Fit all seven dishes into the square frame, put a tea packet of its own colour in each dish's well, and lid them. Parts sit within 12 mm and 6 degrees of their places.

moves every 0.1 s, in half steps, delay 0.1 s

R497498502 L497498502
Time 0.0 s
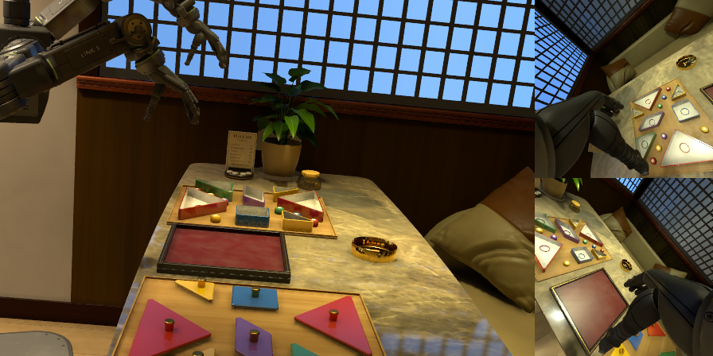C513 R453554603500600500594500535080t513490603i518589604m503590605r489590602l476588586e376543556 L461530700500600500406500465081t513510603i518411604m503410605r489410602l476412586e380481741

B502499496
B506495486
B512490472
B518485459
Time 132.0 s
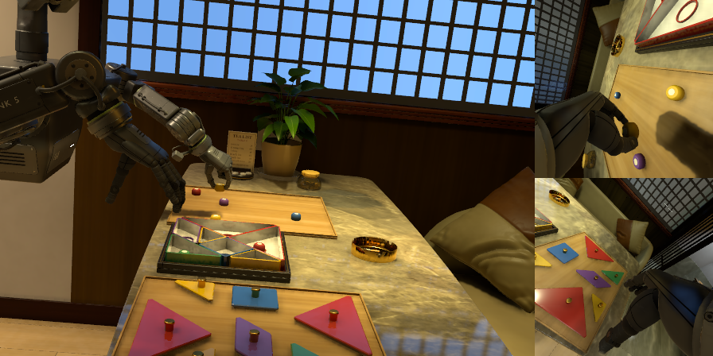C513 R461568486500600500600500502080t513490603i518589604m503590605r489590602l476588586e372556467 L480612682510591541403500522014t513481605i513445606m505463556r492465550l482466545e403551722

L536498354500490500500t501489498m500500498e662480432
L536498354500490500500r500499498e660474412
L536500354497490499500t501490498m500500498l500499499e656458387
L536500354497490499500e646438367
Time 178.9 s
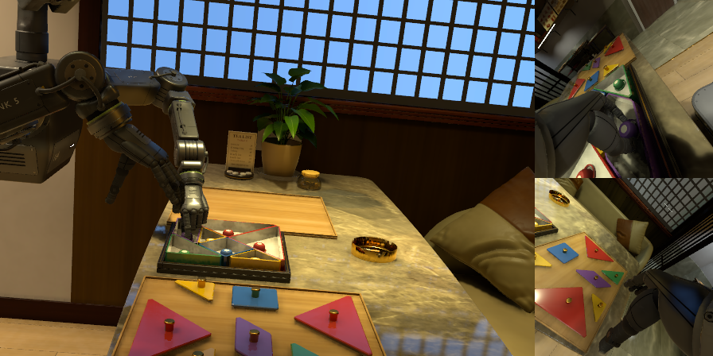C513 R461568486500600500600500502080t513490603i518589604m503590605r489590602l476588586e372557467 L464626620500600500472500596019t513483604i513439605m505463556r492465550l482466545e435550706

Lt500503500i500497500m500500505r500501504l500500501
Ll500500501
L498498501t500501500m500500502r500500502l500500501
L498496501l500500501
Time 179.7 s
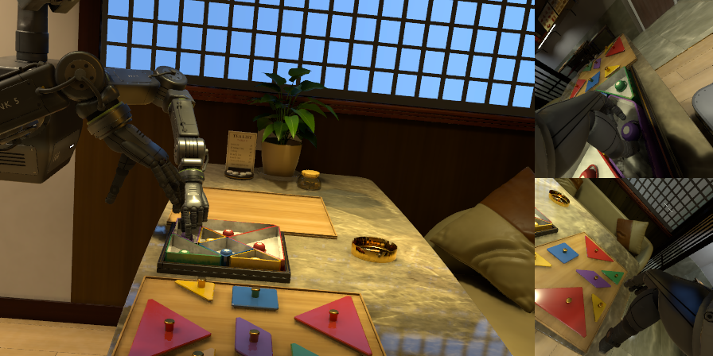C513 R461568486500600500600500502080t513490603i518589604m503590605r489590602l476588586e372557467 L464623620500600500472500596025t512487604i513434605m505463562r492466555l482466548e434549706

L498434501e487466510
L497434502e488464507
L497450502
hold
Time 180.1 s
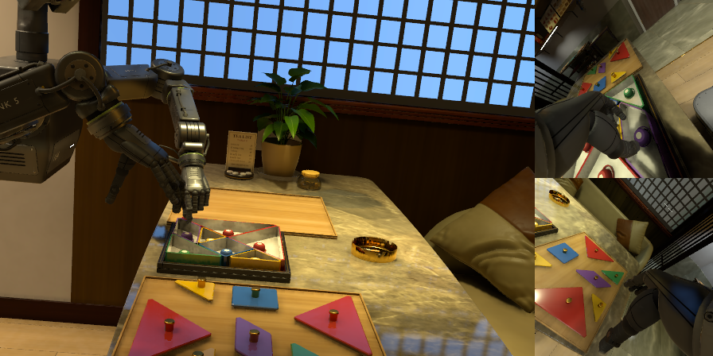C513 R460568486500600500600500502080t513490603i518589604m503590605r489590602l476588586e372556467 L464613620500600500471500596025t512487604i513434605m505463562r492466555l482467550e432543708

L498488501
hold
hold
hold
hold
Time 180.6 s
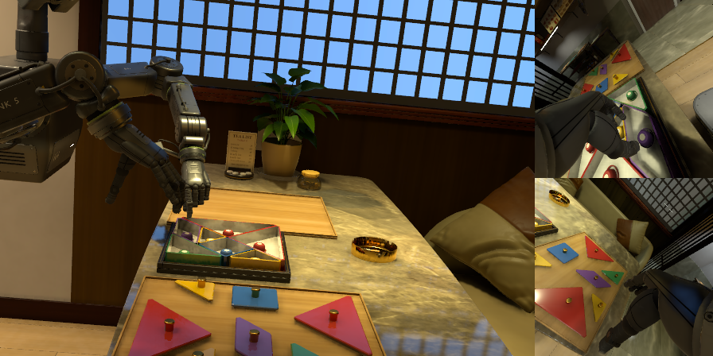C513 R460568486500600500600500502080t513490603i518589604m503590605r489590602l476588586e372556467 L464611620500600500472500596025t512487604i513434605m505463562r492466555l482467550e432543708

Rr500499500
Ri501500500m501500500r500483501l501493503
Ri502500500r501456489l503469505
Rm502500500r502448464l506449488
Rr502466456l505456464
Rr501489468l504479461
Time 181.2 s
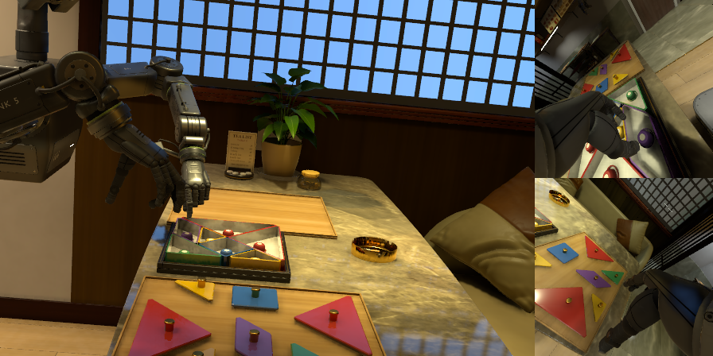C513 R460568486500600500600500502080t513490603i520589604m505590605r491537578l480542583e372556467 L464611620500600500472500596025t512487604i513434605m505463562r492466555l482467550e432543708

Rl500498478
Rr500500496
Rl500500498
Rr500500499
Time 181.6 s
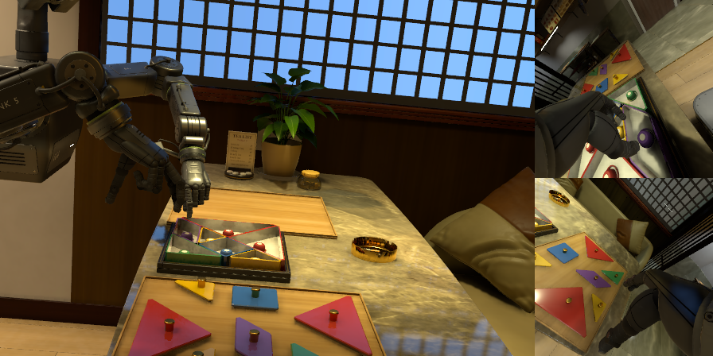C513 R460568486500600500600500502080t513489603i520589604m505590605r492533556l482533551e372556467 L464611620500600500472500596025t512487604i513434605m505463562r492466555l482467550e432543708

R499502503500498500500
R500506507503494501500
R502510511504492502500e509510499
R504514514505488504500e511516498
R506516517505484504500e518520499
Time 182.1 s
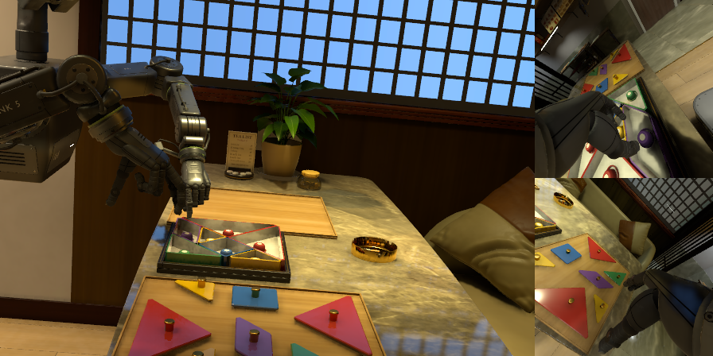C513 R461570488499600502600501506080t513489603i520589604m505590605r491533556l482532551e373558467 L464611620500600500472500596025t512487604i513434605m505463562r492466555l482467550e432543708

R508520521505480504500e518520499 L498500501
R508524525507478503500e526522501
R511526530508474505500e528524499
R512528535508470505500e531524500
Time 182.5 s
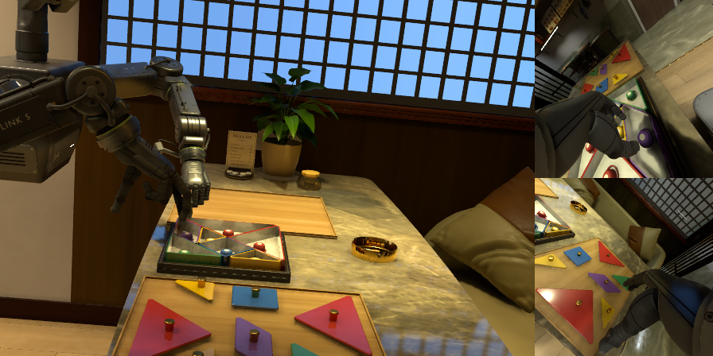C513 R463574491496600505598503519080t513489603i520589604m505590605r491533556l482532551e377561467 L464611620500600500472500596025t512487604i513434605m505463562r492466555l482467550e432543708

R515528540508466505500e535520500
R515528545508464502500e536520502
R517526548508460502500e540518501
R517526551507458500500e542518503
